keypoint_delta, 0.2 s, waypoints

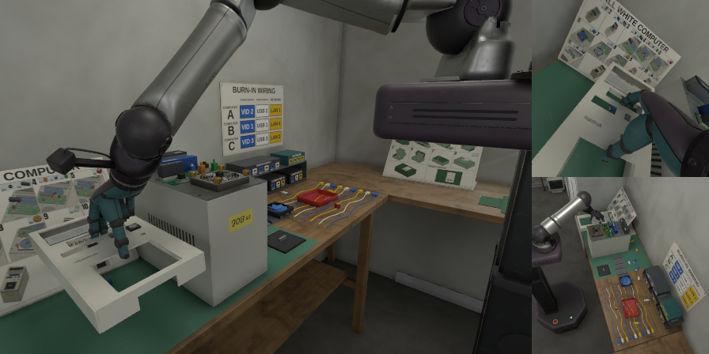R -287 254 482, -5 100 -7, -76 1 65, 89, tips 15 -8 124, 23 96 126, 6 95 125, -10 43 56, -22 42 51. Base. Camera 422, 0 26 97, 100 0 0

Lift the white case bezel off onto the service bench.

R500552498490500511513500494t501523503i499486501m500490499r500499500l501499501 B500500500
